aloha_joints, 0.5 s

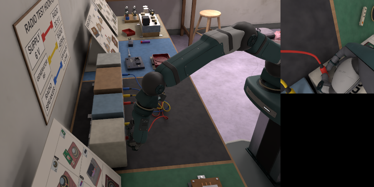R joints -16 51 58 46 -89, 762 167 45, 49 -49 -73, 5 84 -53, 4, tips 19 33 107, 18 58 108, 7 45 62. Torso joints 472. Base. Camera 833 772 655, -16 -81 -57, -98 22 -3
[-0.279, 0.885, 1.009, 0.799, -1.547, 0.04, 0.019, 0.033, 0.107, 0.018, 0.058, 0.108, 0.007, 0.045, 0.062, 0.472, 0.000, 0.000, 0.000]

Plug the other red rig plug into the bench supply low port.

[-0.292, 0.813, 1.060, 0.814, -1.548, 0.15, 0.017, 0.026, 0.107, 0.017, 0.067, 0.107, 0.007, 0.044, 0.072, 0.472, 0.000, 0.000, 0.000]
